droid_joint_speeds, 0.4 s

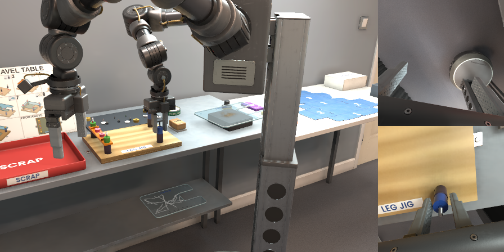R joints 88 0 -118 125 -68 -17 80, 320 -62 924, 0 0 -100, -75 -66 0, 31. L joints -31 120 17 118 -62 14 134, 396 494 1102, 0 0 -100, 0 -100 0, 110. Torso joints 845. Base. Camera 7 1233 1453, 14 -92 -36, -99 -16 2

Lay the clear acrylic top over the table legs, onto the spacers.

[0.39, 0.04, 0.23, 0.31, -0.04, 0.34, 0.23, 0.36, 0.02, 0.01, 0.00, 0.00, -0.01, 0.02, 0.00, 0.00, -0.007, 0.000, 0.000, 0.000]
